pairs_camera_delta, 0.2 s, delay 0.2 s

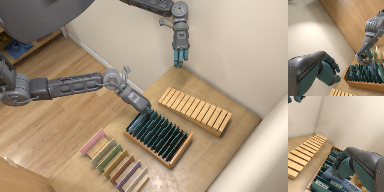R 6 59 1019, 23 47 85, 77 45 -46, 0, tips 15 40 124, 24 53 125, 7 53 125, -10 43 56. L 146 -137 971, 4 88 48, 3 -48 88, 8, tips 15 -35 124, 24 -58 125, 6 -58 125, -10 -40 66. Base. Camera 1063, -7 -51 -86

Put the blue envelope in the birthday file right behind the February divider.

R: position x=+10 y=+12 z=+38 rotation rx=-5.4 ry=-1.0 rz=+4.1 thumb thumb_x=+1 thumb_y=+10 thumb_z=-4 index index_x=-1 index_y=-4 index_z=-1 middle middle_x=-1 middle_y=-5 middle_z=-3 ring ring_x=+0 ring_y=-1 ring_z=+0 | L: position x=+0 y=+0 z=+0 thumb thumb_x=+0 thumb_y=+0 thumb_z=+0 index index_x=+0 index_y=+0 index_z=+0 middle middle_x=+0 middle_y=+0 middle_z=+0 ring ring_x=+0 ring_y=+0 ring_z=+0 | base forward=+0 left=+0 turn_left=+0.0
